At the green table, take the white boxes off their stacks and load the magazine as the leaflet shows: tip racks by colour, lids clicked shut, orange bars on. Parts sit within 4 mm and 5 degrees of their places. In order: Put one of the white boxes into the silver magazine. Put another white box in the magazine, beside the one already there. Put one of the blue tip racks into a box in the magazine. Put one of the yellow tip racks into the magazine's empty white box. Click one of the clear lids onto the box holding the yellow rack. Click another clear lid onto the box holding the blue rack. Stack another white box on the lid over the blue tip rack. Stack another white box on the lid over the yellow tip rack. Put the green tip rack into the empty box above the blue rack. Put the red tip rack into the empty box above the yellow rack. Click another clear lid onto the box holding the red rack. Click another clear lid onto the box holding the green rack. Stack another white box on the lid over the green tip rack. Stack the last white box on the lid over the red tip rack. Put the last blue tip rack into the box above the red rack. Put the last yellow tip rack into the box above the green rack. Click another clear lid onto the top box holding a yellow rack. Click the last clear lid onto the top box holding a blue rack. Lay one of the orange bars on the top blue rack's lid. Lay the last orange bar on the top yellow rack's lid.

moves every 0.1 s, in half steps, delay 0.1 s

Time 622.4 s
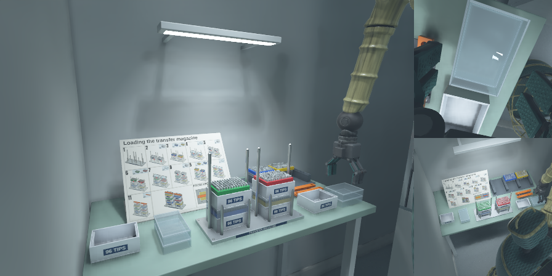C511 R641581470501600500540500409098e652407441

R500518500
R501532498
R503546499
R502548501
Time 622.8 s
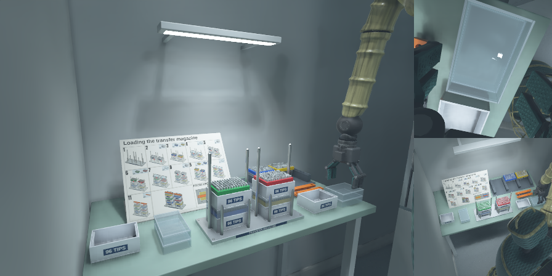C511 R642587470501600500540500409098e649412446

R501542498
R501530498
R501518498
R500508500
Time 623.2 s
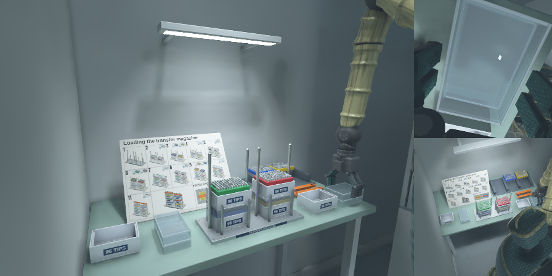C511 R642594470501600500540500408098e646418450

hold
R498498499
R499498497500500500471
hold
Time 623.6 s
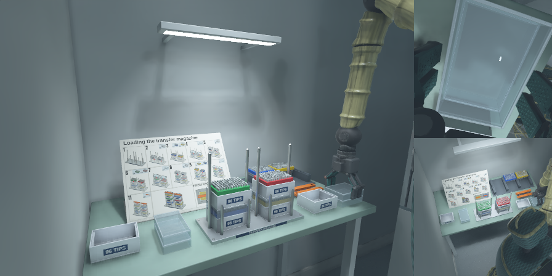C511 R642595470501600500540500409094e646419451

hold
hold
hold
hold
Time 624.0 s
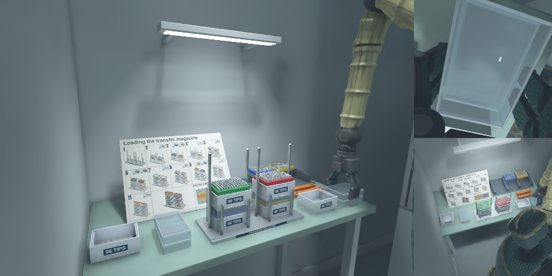C511 R642595470501600500540500408081e646419451

hold
hold
R499496497
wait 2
R500500500
hold
